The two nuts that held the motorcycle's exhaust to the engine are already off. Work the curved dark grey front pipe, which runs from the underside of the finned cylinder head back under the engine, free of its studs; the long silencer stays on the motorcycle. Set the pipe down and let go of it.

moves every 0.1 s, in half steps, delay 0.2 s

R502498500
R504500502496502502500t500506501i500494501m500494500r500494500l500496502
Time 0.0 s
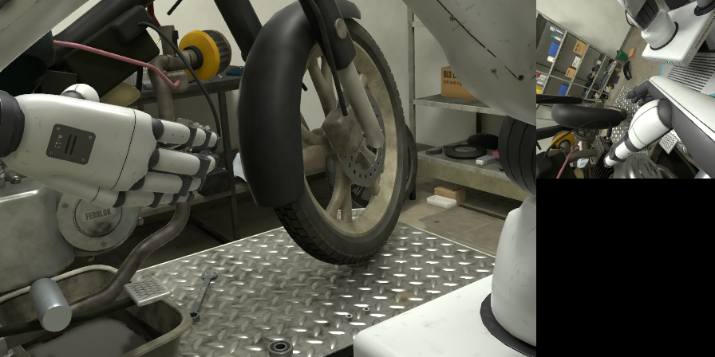C516 R459529428511514598590540484136t521485675i530648677m506649678r482650673l460647646e513465376

R506502502492504506500t500511501i500489501m500488500r500488500l500492504
R510502504486508512500t500511501i500487500m500488500r500488500
R516502506478512517500t500512500i500489500m500488500r500488500
R518504508475516519500t500512500i500488500m500488500r500488500l501497502
R518506510475516521500t500512500i500488500m500488500r500488500l501496502
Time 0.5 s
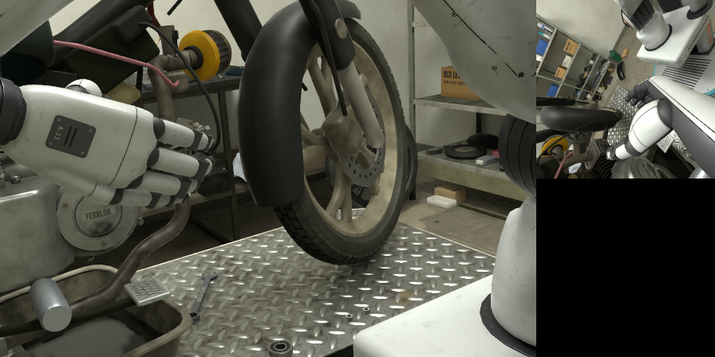C516 R460530428513521597588543479121t521495677i530636678m506638678r482638673l460640649e515464377

R518506510475516521500t500512500i500489500m500488500r500488500l500496502
R522504509473516519500t500511500i500488500m500488500r500488500l500493503
R522504509473516519500t500510500i500488500m500488500r500488500l500492503
R522504509473516521500t500509500i500488500m500488500r500488500l500491503
R522504509473516521500t500509500i500488500m500488500r500488500l500490501
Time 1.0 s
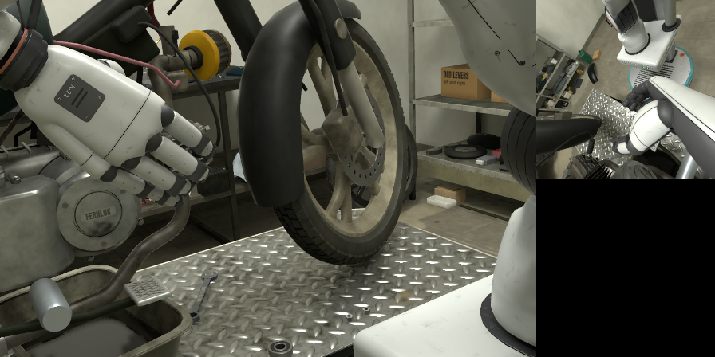C516 R466533430522549585573550453078t521516677i530615678m506616678r482616673l461632653e523459383

R522504511475516521500t500509500i500489500m500488500r500488500l500487500
R522504511475518521500t500509500i500495500m500495500r500495500l500489500
R522504509473518521500t500509500i500497500m500496500r500496500l500489500
R522504509473518521500t501509498i500493499m500496499l500487500
R522506509475516521500t500499500i500499500m500498500l500499500
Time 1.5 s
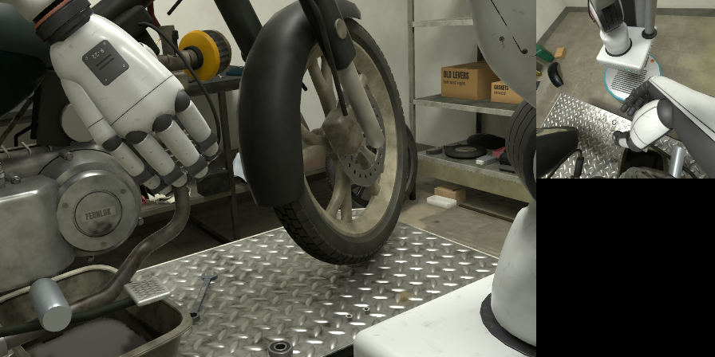C516 R471536432522572566553548430048t521530677i530599678m506600678r482601673l461613655e533454388

R522506509477516521500t500503500i500498500m500499500l500499500
R522506507477518521500t501517497i500493498m500496499l500496500
R520508507475518521500t500501500i500502500m500501500l500498500
R520510509475518521500l500497500
R518512510477518521500
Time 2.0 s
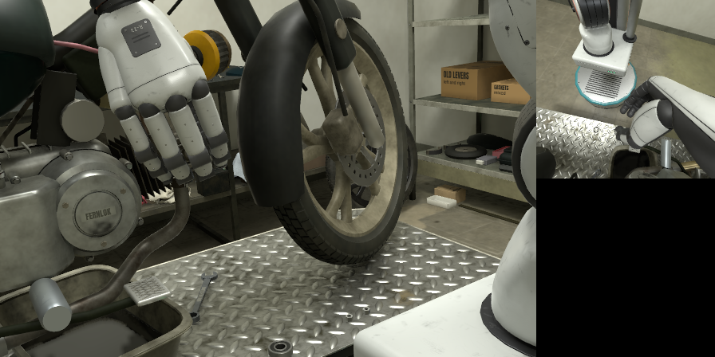C516 R476539433515589543532537413028t522544675i530592677m506596677r482599673l461604655e543450391

R518514510477518521500
R518516510477518523500
R518518512479518523500
R516522512479518521500
R514526512479518521500
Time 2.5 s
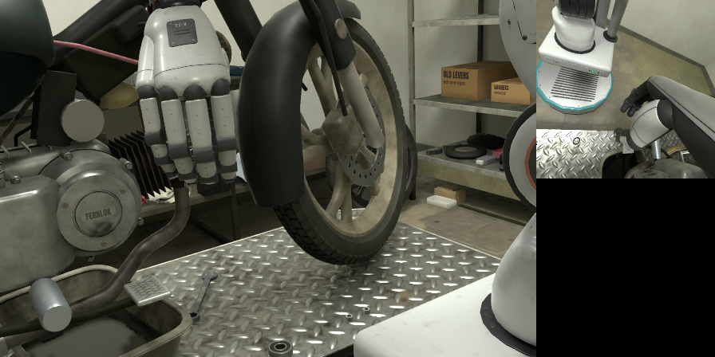C516 R480544435501598520510520403042t522535676i530598678m506599678r482599673l461602655e551448393

R512528512479520523500
R512528512479520523500
R512532514479520523500
R512534514481520523500
R510536514481520523500
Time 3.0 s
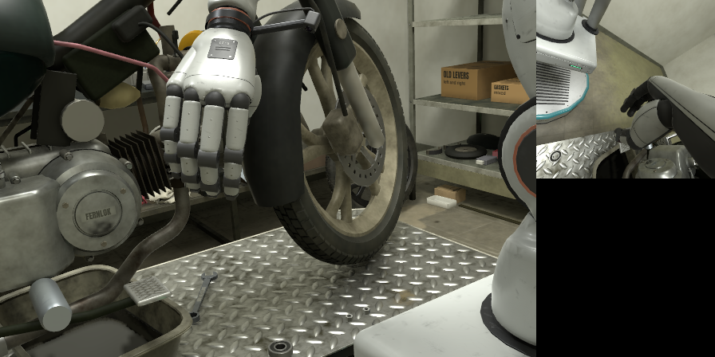C516 R482551437483598501490499401042t522535676i530598678m506599678r482599673l461602655e555448397

R510534514481520523500
R510536514483522520500
R508536512485522520500
R508536512483524522500
R508534514483524522500
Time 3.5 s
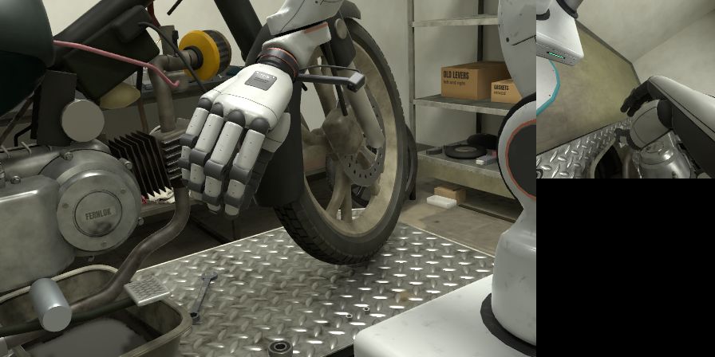C516 R483561440462592489472477407042t522535676i530598678m506599678r482599673l461602655e555450404

R506532514485524522500
R504530512487524520500
R504530510486526518500
R504530512485528520500
R502526512487526520500
